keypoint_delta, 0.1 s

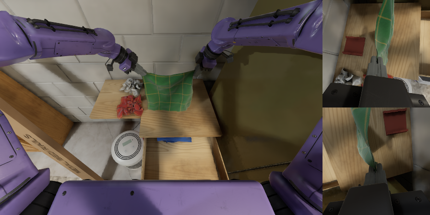R 182 354 476, -20 95 25, -1 -25 97, 5. L -94 351 475, 59 78 20, 0 25 -97, 2. Base. Head 0 54. Camera 1529, 0 81 58, 100 0 0

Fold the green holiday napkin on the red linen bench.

R481506516544503505544506496 L498502516503497505502500496 B500500500 E500499
